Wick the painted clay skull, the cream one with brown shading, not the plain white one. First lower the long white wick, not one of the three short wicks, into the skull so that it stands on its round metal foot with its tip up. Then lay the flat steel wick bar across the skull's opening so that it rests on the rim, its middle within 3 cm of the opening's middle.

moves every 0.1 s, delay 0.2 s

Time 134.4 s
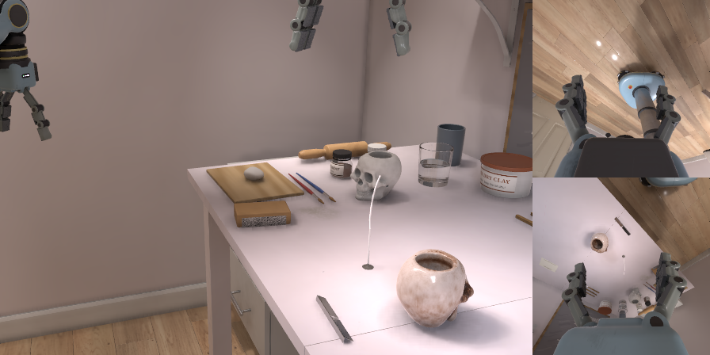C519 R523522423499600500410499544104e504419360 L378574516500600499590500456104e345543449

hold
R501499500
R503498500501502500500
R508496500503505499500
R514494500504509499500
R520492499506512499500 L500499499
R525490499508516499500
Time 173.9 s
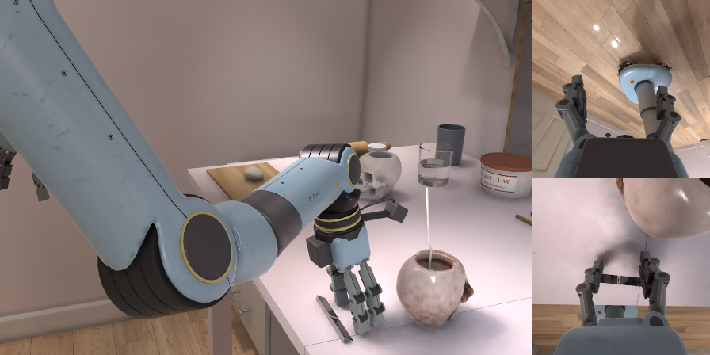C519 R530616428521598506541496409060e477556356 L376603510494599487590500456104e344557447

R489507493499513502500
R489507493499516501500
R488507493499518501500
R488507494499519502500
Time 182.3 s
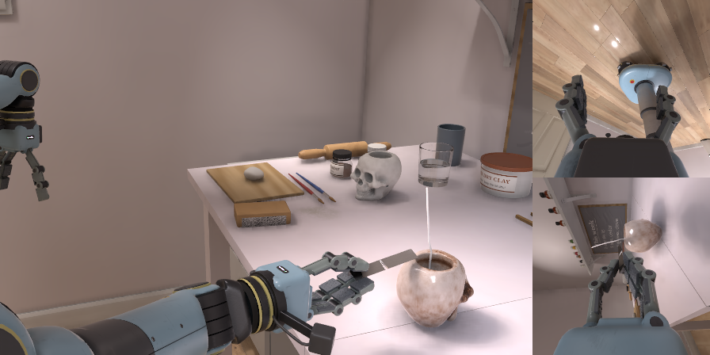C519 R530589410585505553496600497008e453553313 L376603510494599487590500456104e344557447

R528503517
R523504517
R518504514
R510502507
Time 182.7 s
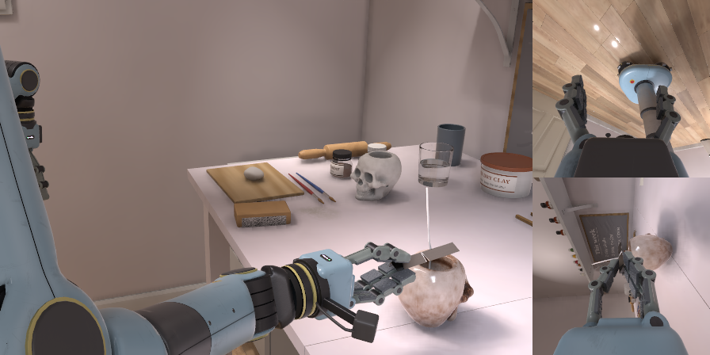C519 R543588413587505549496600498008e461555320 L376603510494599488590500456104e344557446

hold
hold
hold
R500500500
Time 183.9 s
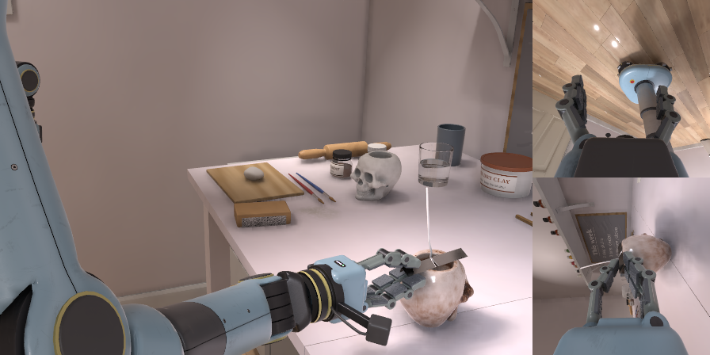C519 R546593418587504549496600498008e461558327 L376603510494599487590500456104e344557446

hold
hold
hold
R500501499500500501516
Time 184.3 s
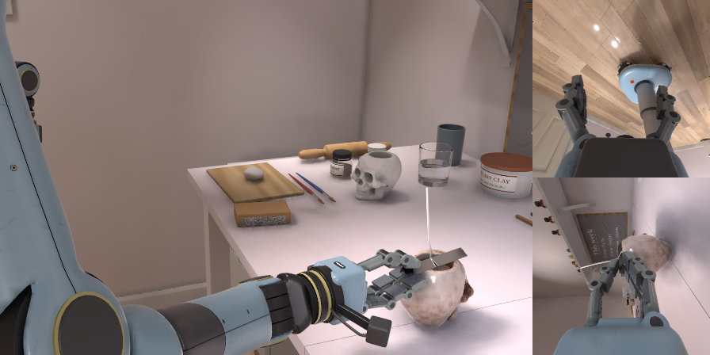C519 R546593418587504549497600498008e461558327 L375603510494599487590500456104e344557446

hold
R500500500
hold
R499500500
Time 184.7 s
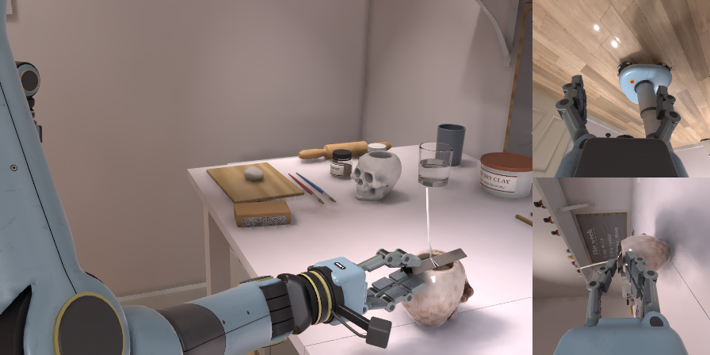C519 R546593418587504549496600498021e461558327 L376603510493599487590500456104e344557446

R492500495
R484500491500500500507
R479498488
R478494488500500500540
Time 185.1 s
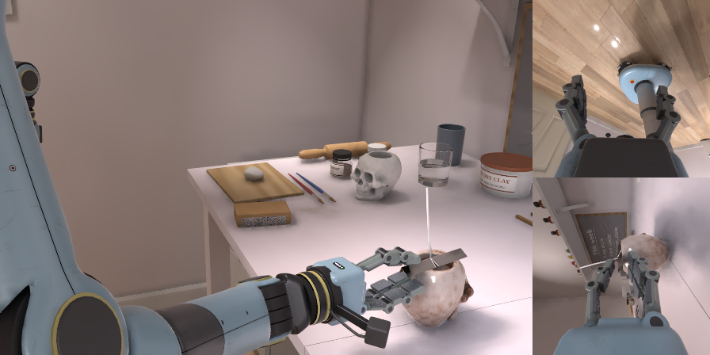C519 R545593417587504549496600498024e460558326 L376603510493599487590500456104e344557446

R475486486500500500540
R473479484500500499540
R474477485500500499540
R479480488500500499540
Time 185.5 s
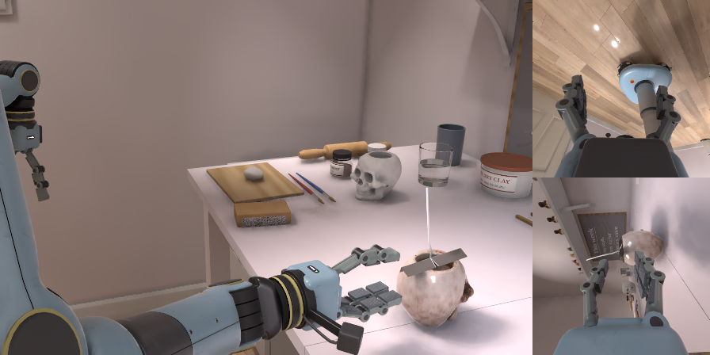C519 R536591412587505549496600498050e455556319 L376603510493599487590500456104e344557447

R488488494
R496495498
R500499500501500500500
hold
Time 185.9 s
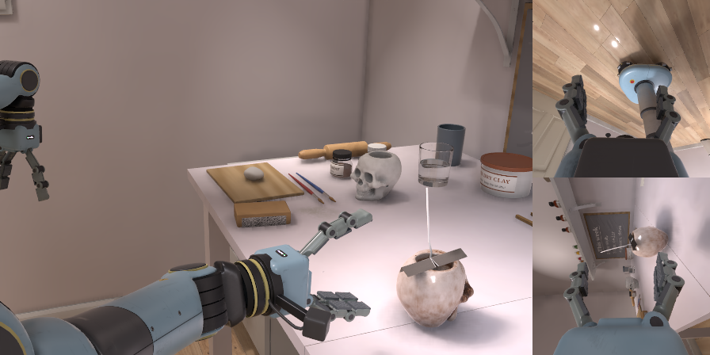C519 R528583407587505549496600497104e452552310 L375603510494599487590500456104e344557447

hold
hold
hold
hold
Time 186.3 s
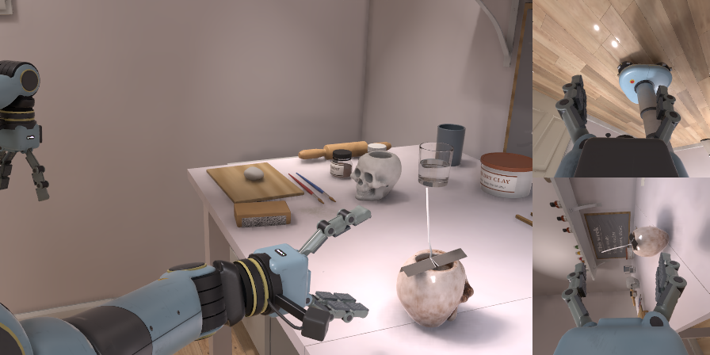C519 R528583407587504549496600498104e452552310 L376603510494599487590500456104e344557447

hold
hold
hold
hold
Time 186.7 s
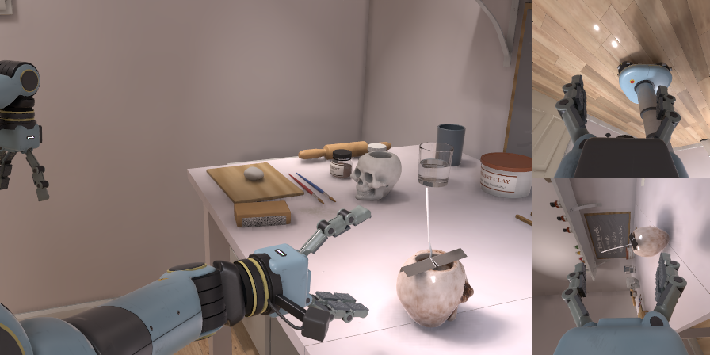C519 R528583407587504549496600498104e452552310 L376603510493599487590500456104e344557446

hold
hold
hold
hold
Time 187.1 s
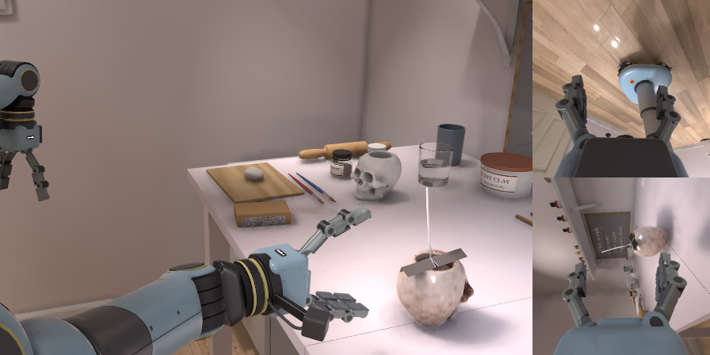C519 R528583407587504549496600498104e452552310 L376603510494599487590500456104e344557446

hold
hold
hold
hold
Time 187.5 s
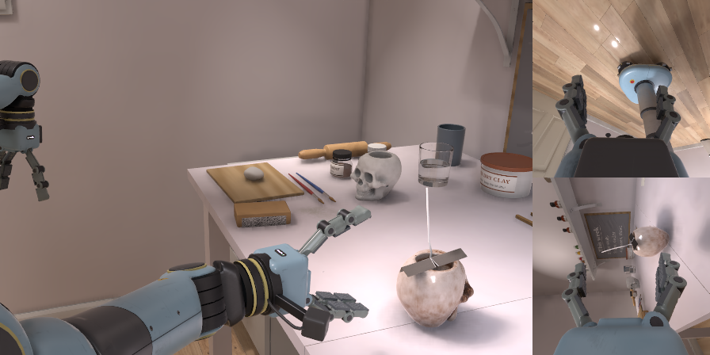C519 R528583407587504549496600498104e452552310 L376603510494599487590500456104e344557446

done
